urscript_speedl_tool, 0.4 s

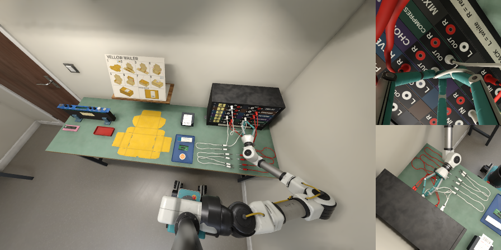R 464 875 541, 16 13 98, -93 34 11, 4, tips 0 -13 198, 3 -1 198, 4 8 199. Base. Camera 1861, -1 86 51, 100 1 0

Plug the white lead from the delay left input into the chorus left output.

speedl(in_tool([-0.020, 0.012, -0.071, 0.01, 0.34, 0.00]), a=5)
rq_move(233)
set_thumb([0.000, -0.058, 0.026])
set_index([0.101, 0.059, 0.039])
set_middle([-0.100, 0.050, 0.041])
set_base([0.001, 0.000, 0.002])
